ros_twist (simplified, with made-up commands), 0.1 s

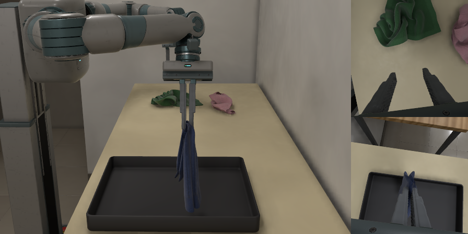R 517 -520 276, 0 -37 -93, -100 1 0, 7. L 462 420 205, 0 0 -100, 100 8 0, 60. Base. Camera 516 -1547 653, -3 94 -33, 100 3 -1

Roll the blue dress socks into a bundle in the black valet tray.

right_twist: {linear: {x: 0.000, y: 0.000, z: 0.000}, angular: {x: 0.00, y: 0.00, z: 0.00}}
right_gripper: {position: 0.005}
left_twist: {linear: {x: 0.000, y: 0.000, z: 0.000}, angular: {x: 0.00, y: 0.00, z: 0.00}}
left_gripper: {position: 0.060}
cmd_vel: {linear: {x: 0.000, y: 0.000}, angular: {z: 0.00}}
